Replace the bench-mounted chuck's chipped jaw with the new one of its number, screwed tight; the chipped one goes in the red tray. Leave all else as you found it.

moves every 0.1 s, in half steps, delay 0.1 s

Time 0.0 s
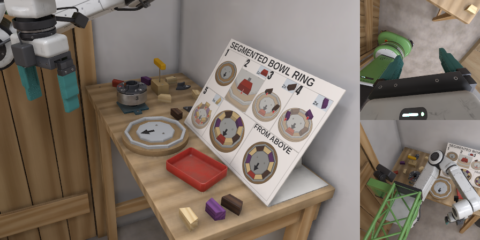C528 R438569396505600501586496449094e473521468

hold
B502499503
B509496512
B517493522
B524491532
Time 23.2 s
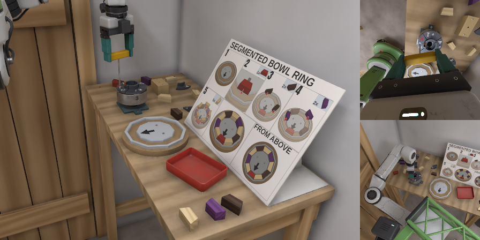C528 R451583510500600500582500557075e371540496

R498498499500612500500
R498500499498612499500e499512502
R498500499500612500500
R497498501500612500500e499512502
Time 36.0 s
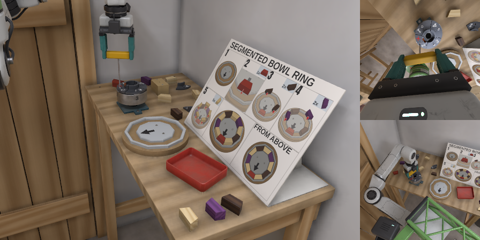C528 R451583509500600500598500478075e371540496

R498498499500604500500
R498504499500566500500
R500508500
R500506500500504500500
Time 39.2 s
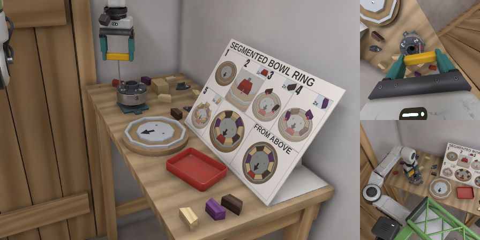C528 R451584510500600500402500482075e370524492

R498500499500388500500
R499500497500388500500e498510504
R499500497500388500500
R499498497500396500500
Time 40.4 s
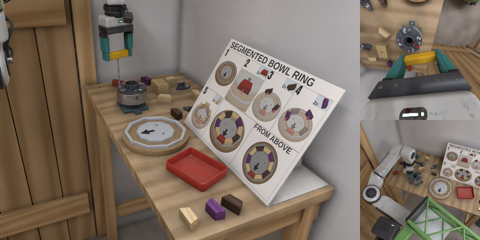C528 R450583510500600500415500447075e370529493

R502498501500610500500e501508503
R503498499500612500500e501506503
R501500498500612500500
R500500500500612500500e502518505
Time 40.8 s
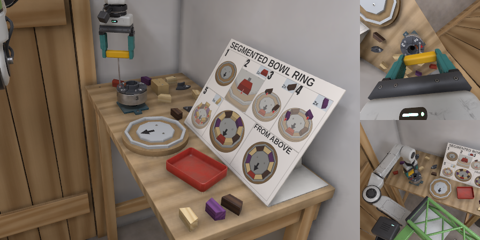C528 R451582510500600500401500516075e370531494

R502500501500612500500
R503500499502612501500e505514504
R501500498502612501500
R501498498500612500500
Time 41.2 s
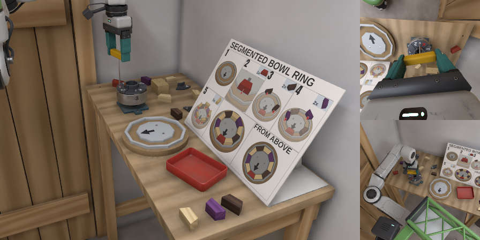C528 R451583510500600500454500589075e371536495

R501500498500612500500e505516504
R501498498500612500500
R499498497500612500500e501512503
R501500498500610500500
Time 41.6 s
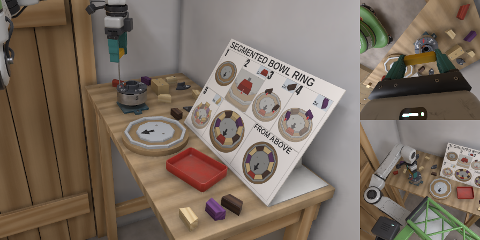C528 R451582510500600500524500597075e371539496

R501498498502610501500e499488497
R499500497500612500500e495484496
R496498498500612500500e496496498
R498500499500612500500
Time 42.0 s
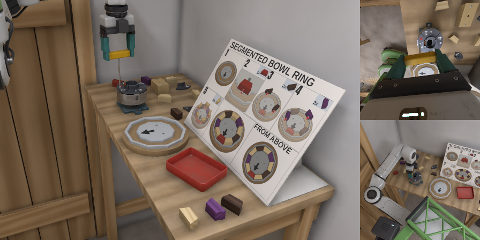C528 R451582510500600500588500548075e371538496

R500500500500612500500e501514503
R500500500500612500500e497488496
R498498499500612500500e495482496
R498498499500604500500
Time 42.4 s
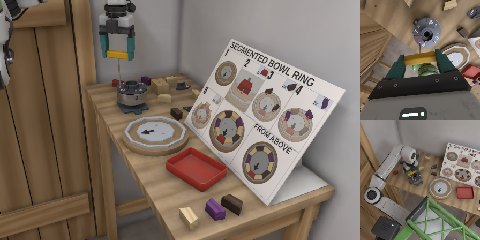C528 R451583510500600500591500459075e370538496

R500504500498566499500
R500508500
R500504500500504500500
R500504500
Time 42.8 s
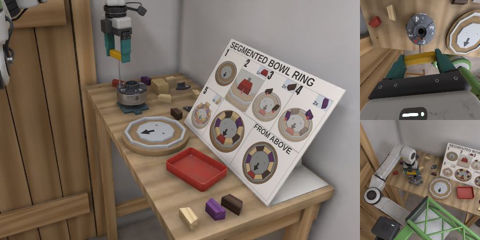C528 R450584510500600500568500427075e371540496

R500504500
hold
R501502498e496496498
Re496494498
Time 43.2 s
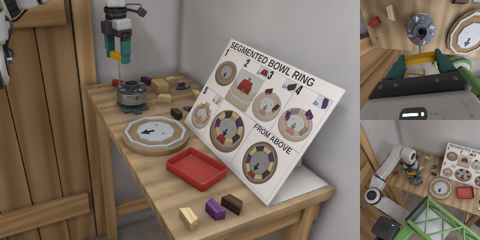C528 R450584510500600500568500426075e370540496

hold
R500500500
R500500500500494500500
R500500500500454500500
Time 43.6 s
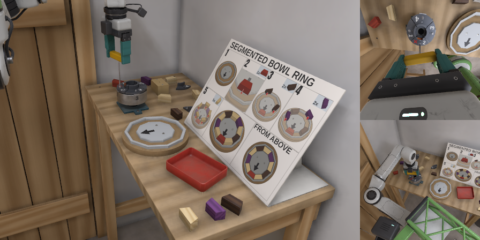C528 R450584510500600500568500427075e370540496

R501500498500412500500e499488497
R501500498500392500500
R503500499500390500500e502480496
R502500501500388500500
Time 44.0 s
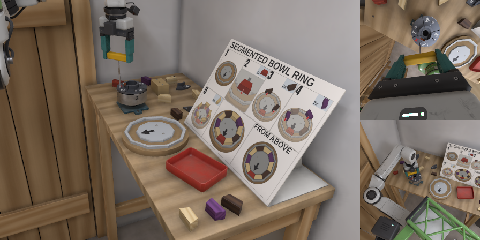C528 R451584509500600500596500471075e370538496

R502500501500388500500e500480496
R502500501500388500500
R502500501500388500500e500480496
R499500502500388500500
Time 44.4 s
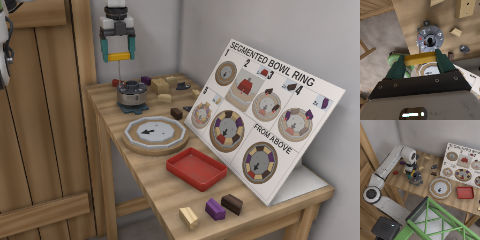C528 R451584510500600500580500559075e370533495

R499500502500388500500e501476494
R499500502500388500500
R499500502500388500500e502472492
R499500502499388502500
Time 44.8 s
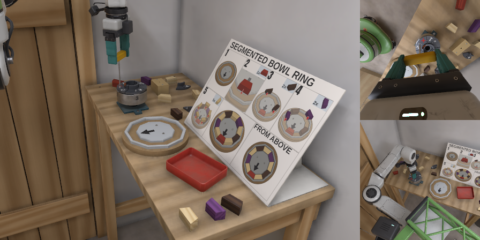C528 R451584510501600500511500599075e370528493

R500500500501390503500
R500500500501390503500e503474493
R497500501500388500500e499494497
R497500501500388500500
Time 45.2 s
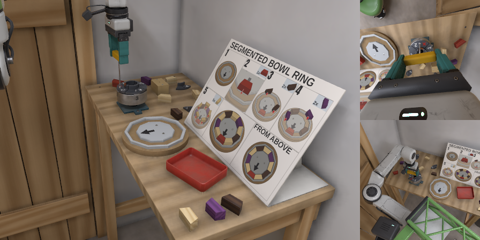C528 R451584510500600500435500576075e370524492

R497500501500388500500
R498500499500388500500e499504502
R498500499500388500500
R498500499499388502500
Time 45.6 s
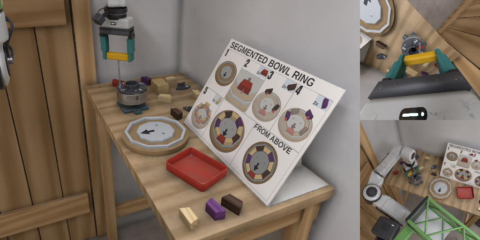C528 R451584510500600500400500503075e370524492

R498500499499388502500e500502500
R499500497500388500500
R499500497500388500500e502502501
R499500497500388500500e499504502
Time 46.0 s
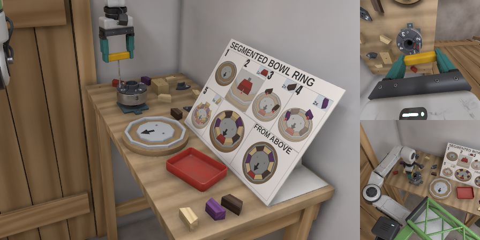C528 R450584510500600500431500428075e370524492

R499498497500396500500
R499492497500434500500
R500486500499484502500
R500488500499542502500
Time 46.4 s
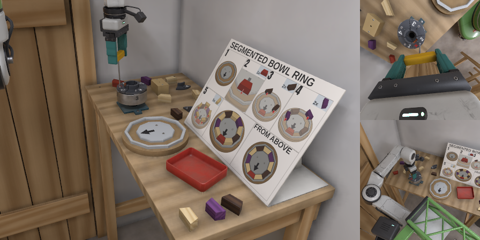C528 R450583510500600500483500402075e370523491

R502496501500588500500e499518506
R502498501500608500500
R499498502500610500500e501524507
R499500502500612500500
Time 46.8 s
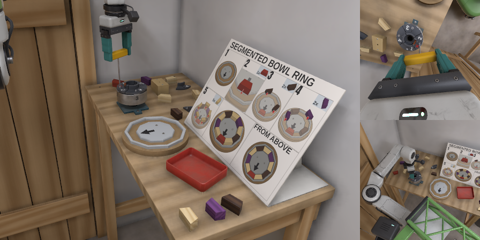C528 R450582510500600500428500431075e370528493

R500500500500612500500e501522507
R504498500500612500500e503506504
R502500501500612500500
R502500501500610500500e505512504
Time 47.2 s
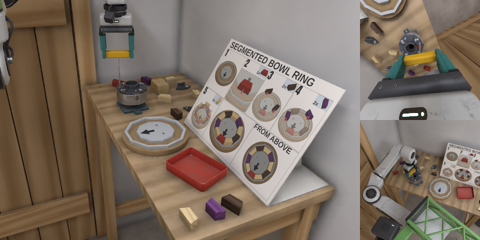C528 R451582510500600500400500506075e370531494

R502500501500610500500
R501498498502612501500
R501500498500612500500e502520505
R501498498500612500500
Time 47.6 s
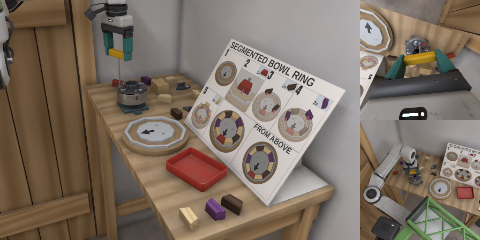C528 R451582510500600500436500577075e371536495

R501498498500612500500e503512504
R501500498500612500500
R501500498502612501500e503514504
R501500498500612500500
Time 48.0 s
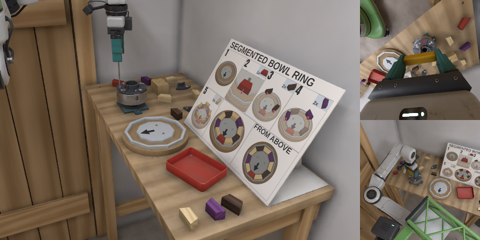C528 R451582510500600500514500599075e371539496

R501498498500612500500e501492498
R501498498500612500500e495482496
R499498497500612500500e496494498
R499500497500612500500
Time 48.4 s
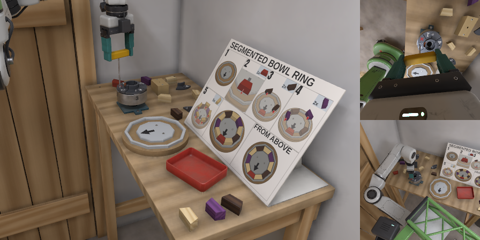C528 R451582510500600500582500557075e371538496

R498500499500612500500e501516503
R498498499500612500500e495496497
R498498499500610500500e494482495
R498498499500610500500e496494498
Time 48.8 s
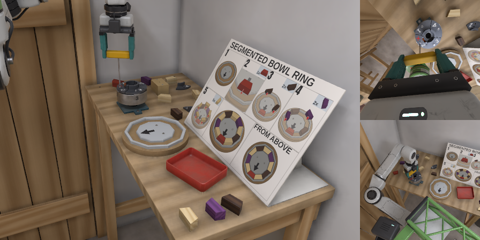C528 R451582510500600500598500478075e371538496

R500500500498604499500
R500504500498566499500e499512502
R500508500500526500500
R498506499
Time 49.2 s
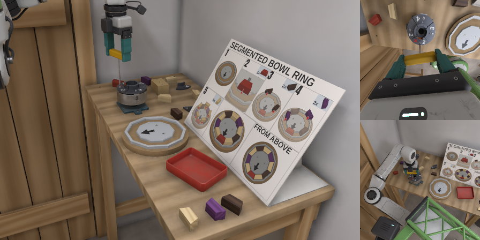C528 R450583510500600500568500427075e371540496

R500504500
R500502500
R500504500
hold
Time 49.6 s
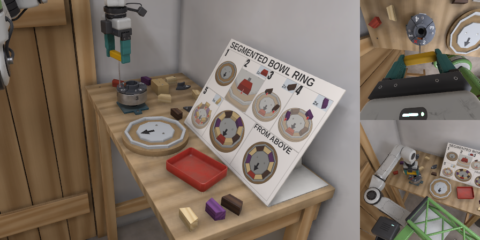C528 R450584510500600500567500426075e370540496

hold
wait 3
R501500498500454500500
R501500498500408500500e499486497
R501500498500390500500
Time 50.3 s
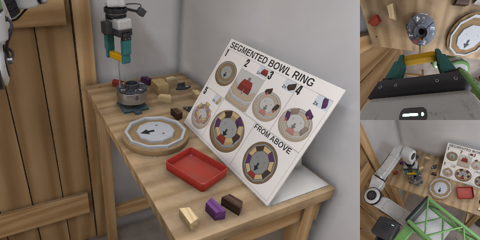C528 R451584510500600500582500443075e370539496

R503500499500390500500e502480496
R502500501500388500500
R502500501500388500500e502480496
R502500501500388500500
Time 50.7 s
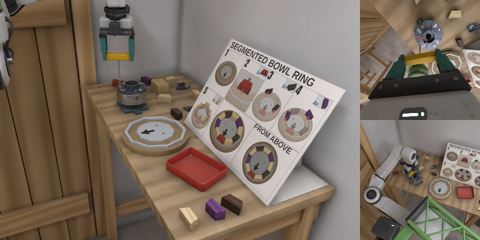C528 R451584510500600500599500512075e370536495

R502500501500388500500e500480496
R500500500500388500500
R499500502500388500500e496480494
R499500502500388500500
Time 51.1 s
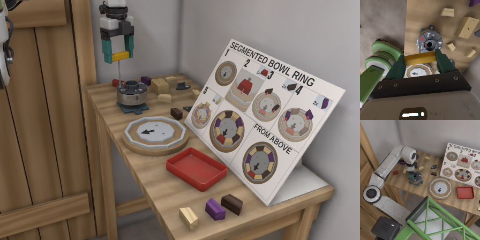C528 R451584510500600500550500587075e370531494

R499500502499388502500e501476494
R499500502499388502500
R499500502500388500500e502472492
R497500501500388500500
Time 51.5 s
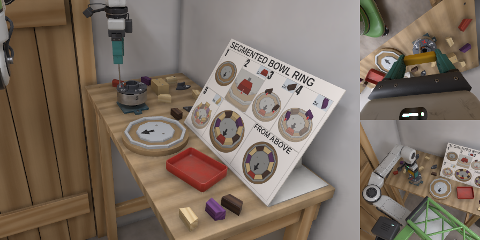C528 R451584510500600500470500595075e370526493

R498500499501388503500
R498500499501390503500e503496499
R498500499499390502500
R497500501500388500500e498500499
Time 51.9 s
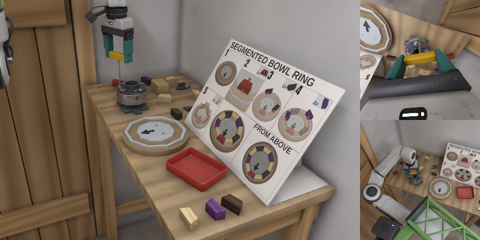C528 R451584510500600500415500552075e370524492

R498500499500388500500e497504501
R498500499500388500500
R498500499500388500500e499506502
R498500499499388502500
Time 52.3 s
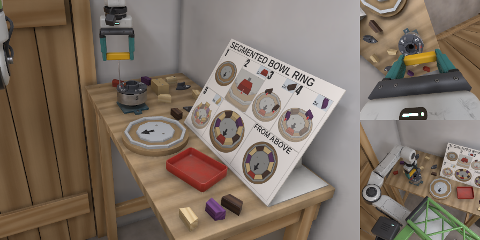C528 R450584510500600500404500472075e370524492

R498500499499388502500
R499500497500388500500e498498499
R499498497500396500500
R499492497500434500500
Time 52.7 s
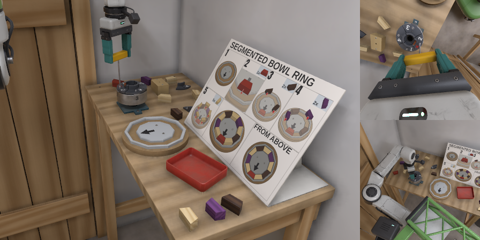C528 R450584510500600500464500407075e369524492

R501486498499482502500
R500488500499542502500
R501496503500588500500
R501498503501608498500
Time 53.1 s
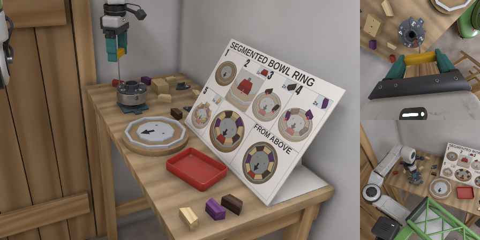C528 R450582510500600499462499408075e370526492

R500498500500610500500e501522507
R500500500500612500500
R502500501502612501500e503510504
R502500501500612500500e504504502
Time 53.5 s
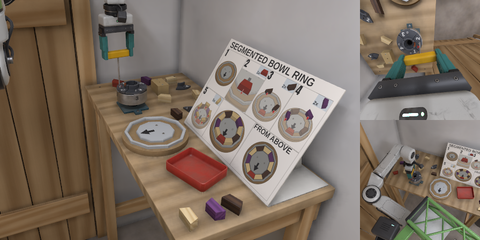C528 R450582510500600500410500456075e370530494

R502498501500612500500
R502500501500610500500e504518506
R503500499500610500500
R501498498500612500500e504520506
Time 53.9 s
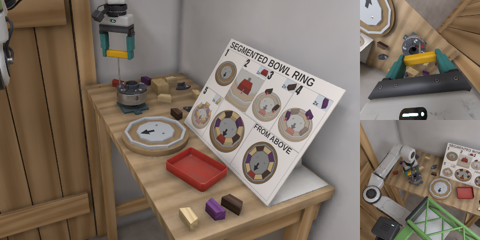C528 R451582510500600500411500545075e370534495

R501500498500612500500
R501498498502612501500e503514504
R503500499502612501500
R501498498500612500500e503514504
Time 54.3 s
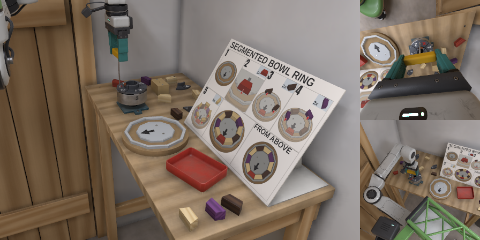C528 R451582510500600500463500593075e371537496

R501500498500612500500
R501500498500612500500e499510502
R501498498500612500500e497486496
R499498497500612500500e495482496
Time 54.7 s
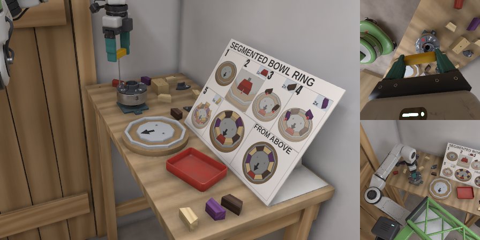C528 R451582510500600500553500585075e371539496

R499498497500612500500
R499500497500612500500e501514503
R499500497500612500500e496506500
R498498499500612500500e495484496
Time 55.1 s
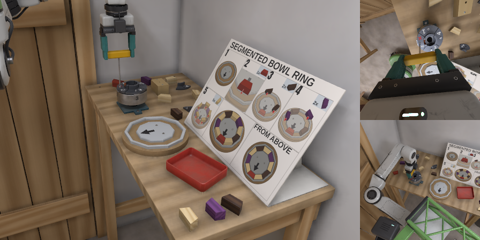C528 R451582509500600500598500519075e371539496

R497498501500612500500e497486496
R497498501500610500500
R498500499500604500500e501514503
R501504498500566500500
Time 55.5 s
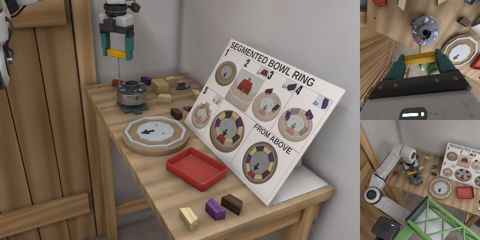C528 R450582510500600500581500441075e371539496

R500506500500524500500
R500506500
R500504500500500500500
R500504500
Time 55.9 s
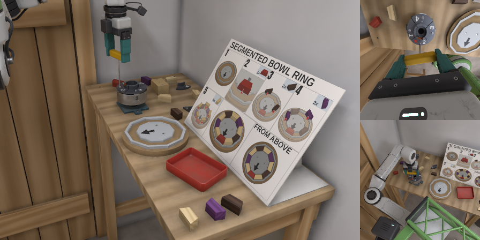C528 R450583510500600500568500427075e371540496

R500504500
hold
hold
R500500500500460500500
